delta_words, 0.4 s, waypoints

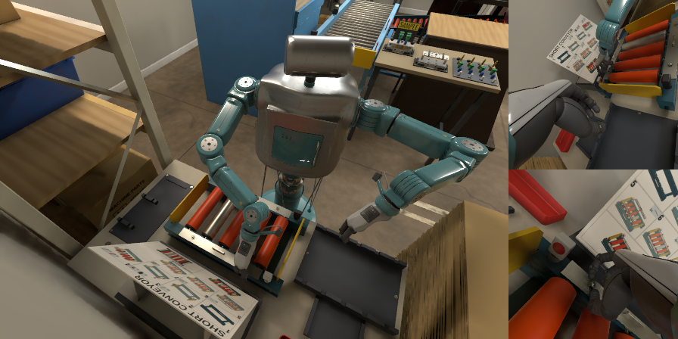R -22 871 296, -1 100 -1, -47 -2 -88, 5, tips 8 33 106, 27 60 108, 7 45 71. L 304 694 340, -1 100 0, 89 1 45, 20, tips 15 -29 125, 21 -64 125, 4 -64 125. Base. Camera 941, 1 76 65, 100 -1 0

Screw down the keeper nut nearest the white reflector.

R right 0 close 5t504508499i497492498m500500500 L right 0t500500500i500500500m500500500 B500500500
